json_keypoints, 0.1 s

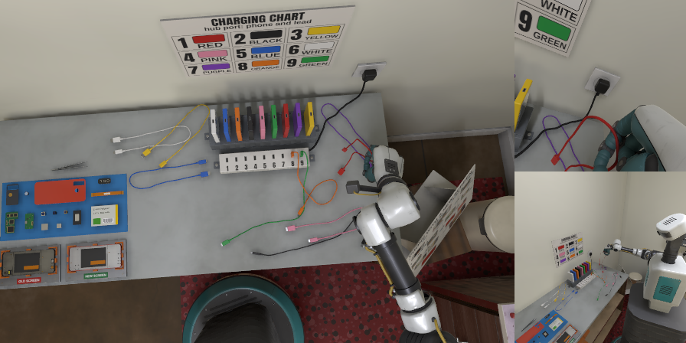R 488 -562 1079, 18 9 -98, 82 -56 10, 0, tips 18 39 106, 20 49 107, 7 45 63, -10 43 56, -22 42 51. Base. Camera 399 -235 2091, 16 -5 -99, -34 -94 -1
{"arm": {"points": [466.0, -572.5, 1196.1, 479.6, -556.3, 1077.6, 495.9, -567.6, 1079.6], "thumb": [17.5, 39.2, 106.0], "index": [19.9, 48.6, 107.1], "middle": [6.8, 45.1, 62.5], "ring": [-9.9, 43.2, 55.8], "little": [-21.7, 41.8, 51.2]}, "base": [0.0, 0.0, 0.000]}

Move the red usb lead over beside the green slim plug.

{"arm": {"points": [466.7, -534.7, 1235.0, 471.6, -513.8, 1116.5, 489.3, -523.2, 1117.3], "thumb": [19.6, 51.8, 98.8], "index": [21.8, 37.6, 98.9], "ring": [-10.0, 43.5, 55.5], "little": [-21.3, 41.8, 51.2]}}
